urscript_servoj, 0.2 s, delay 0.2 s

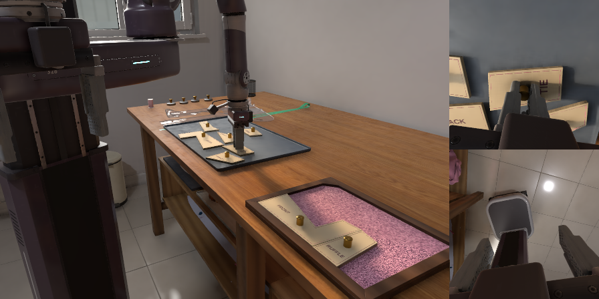R joints -3 5 29 129 0 17 4, 303 -173 277, 0 0 -100, 0 -100 0, 94. L joints 90 45 59 72 3 3 -43, 61 500 26, 0 1 -100, 77 -64 0, 14. Torso joints 854. Base. Camera 671 -324 380, -59 73 -34, 78 62 -3
servoj([-0.0610, 0.0813, 0.5064, 2.2522, -0.0003, 0.3029, 0.0615]) # right
rq_move(0) # right
servoj([1.5699, 0.7770, 1.0377, 1.2626, 0.0564, 0.0573, -0.7516]) # left
rq_move(217) # left
set_torso([0.854])
set_base([0.000, 0.000, 0.0000])

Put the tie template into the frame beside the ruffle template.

servoj([-0.0583, 0.0817, 0.5068, 2.2520, 0.0014, 0.3023, 0.0571]) # right
servoj([1.5637, 0.7221, 1.0420, 1.3077, 0.0530, 0.0626, -0.7421]) # left
rq_move(255) # left
